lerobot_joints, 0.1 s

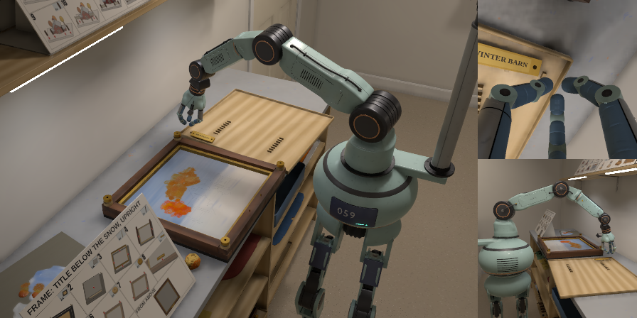R joints 102 64 64 13 37 -9, -159 -709 67, -3 -29 -96, -19 -94 29, 13, tips 0 -14 146, 12 7 147, -13 7 147. Torso joints 299. Base. Camera 1312 150 1110, -74 -32 -59, -41 91 1
{"j1.pos": 101.5, "j2.pos": 64.0, "j3.pos": 64.1, "j4.pos": 12.9, "j5.pos": 36.7, "j6.pos": -8.7, "grip.pos": 9, "thumb_x.pos": 0.0, "thumb_y.pos": -14.5, "thumb_z.pos": 146.4, "index_x.pos": 12.3, "index_y.pos": 7.3, "index_z.pos": 146.6, "middle_x.pos": -12.6, "middle_y.pos": 7.1, "middle_z.pos": 146.6, "t1.pos": 299.0, "forward.pos": 0.0, "left.pos": 0.0, "turn_left.pos": 0.0}

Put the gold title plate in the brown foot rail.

{"j1.pos": 101.3, "j2.pos": 67.9, "j3.pos": 61.5, "j4.pos": 14.1, "j5.pos": 34.6, "j6.pos": -7.5, "grip.pos": 9, "thumb_x.pos": 0.0, "thumb_y.pos": -14.1, "thumb_z.pos": 146.9, "index_x.pos": 12.2, "index_y.pos": 7.4, "index_z.pos": 147.2, "middle_x.pos": -12.3, "middle_y.pos": 6.9, "middle_z.pos": 147.0, "t1.pos": 299.1, "forward.pos": 0.1, "left.pos": -0.1, "turn_left.pos": 0.0}
